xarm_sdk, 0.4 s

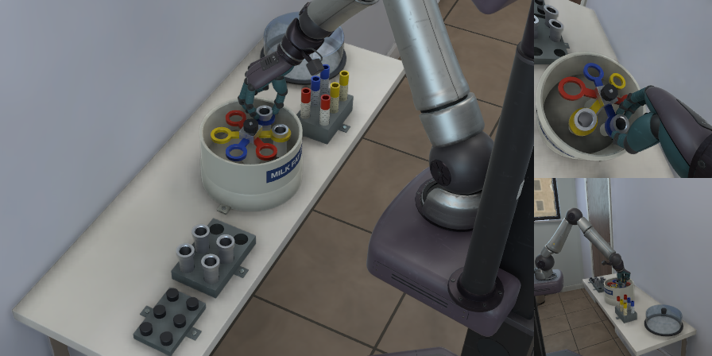R 546 -80 140, 0 -1 -100, 67 74 0, 27, tips 15 26 124, 24 67 125, 6 68 125, -10 43 56, -22 42 51. Base. Camera -320 1060 1365, 43 -56 -71, -80 -60 0
arm.set_servo_cartesian([546.0, -80.5, 139.9, -179.7, 0.2, 137.7])
arm.set_gripper_position(237)
arm.move_thumb(15.4, 25.5, 124.0)
arm.move_index(24.0, 66.8, 125.0)
arm.move_middle(6.3, 67.9, 125.1)
arm.move_ring(-10.0, 43.2, 55.8)
arm.move_little(-21.9, 42.0, 50.6)
base.move(0.0, 0.0, 0.0)

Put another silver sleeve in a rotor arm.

arm.set_servo_cartesian([545.2, -80.4, 135.4, -179.7, 0.3, 137.7])
arm.set_gripper_position(104)
arm.move_thumb(16.7, 39.9, 120.2)
arm.move_index(22.9, 60.4, 123.5)
arm.move_middle(6.0, 59.5, 122.3)
arm.move_ring(-10.2, 43.4, 55.6)
arm.move_little(-21.5, 42.0, 50.6)
